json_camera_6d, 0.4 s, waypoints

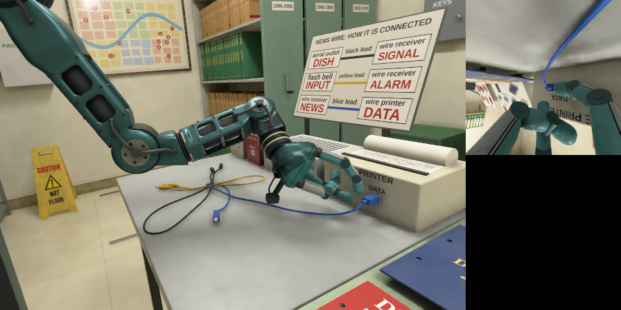R 222 75 547, 85 51 -14, 47 -62 63, 30, tips 0 29 107, 22 13 152, -14 8 152. Base. Camera 298, -8 -96 -27
{"arm": {"position": [0.222, 0.075, 0.547], "rotation": [-0.233, 0.604, 0.762, 0.471, -0.615, 0.632], "gripper": 0.030, "thumb": [0.000, 0.029, 0.107], "index": [0.022, 0.013, 0.152], "middle": [-0.014, 0.008, 0.152]}, "base": [0.000, 0.000, 0.000]}

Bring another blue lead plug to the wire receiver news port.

{"arm": {"position": [0.215, -0.016, 0.521], "rotation": [-0.233, 0.604, 0.762, 0.471, -0.615, 0.632], "gripper": 0.030, "thumb": [0.000, 0.029, 0.106], "index": [0.022, 0.013, 0.152], "middle": [-0.013, 0.008, 0.151]}, "base": [0.000, 0.000, 0.000]}
